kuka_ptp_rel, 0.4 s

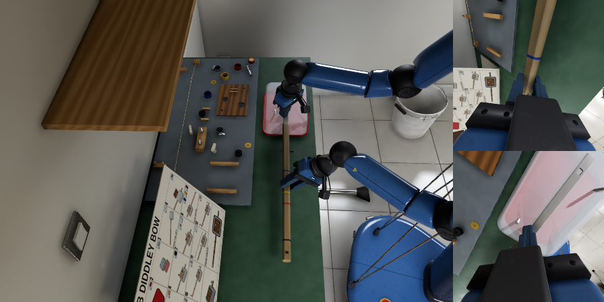R joints -3 25 69 -5 -86 35, 617 -207 80, 15 -9 -99, -53 -85 -1, 0. L joints -29 2 89 -30 -62 -40, 539 72 59, 63 16 -76, -74 -17 -65, 23. Torso joints 801. Base. Camera 448 733 1142, 24 -55 -80, -95 -30 -8

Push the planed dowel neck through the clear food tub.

R: PTP_REL {A1 0.05, A2 0.02, A3 -0.07, A4 0.03, A5 0.04, A6 -0.04}
R: GRIP(0.1)
L: PTP_REL {A1 -2.06, A2 2.04, A3 -2.45, A4 -1.08, A5 -0.69, A6 2.25}
L: GRIP(12.3)
